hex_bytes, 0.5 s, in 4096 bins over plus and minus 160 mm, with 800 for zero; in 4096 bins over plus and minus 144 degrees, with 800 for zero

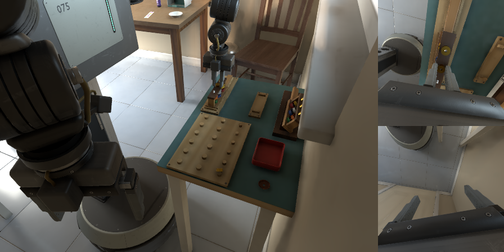R -149 316 178, 0 100 0, 100 0 -1, 110. L 90 516 834, 0 100 0, 91 0 -41, 19. Camera 588, -3 66 75, 100 5 0

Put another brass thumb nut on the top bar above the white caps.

8008008008008008000008008017D9800800800FFF
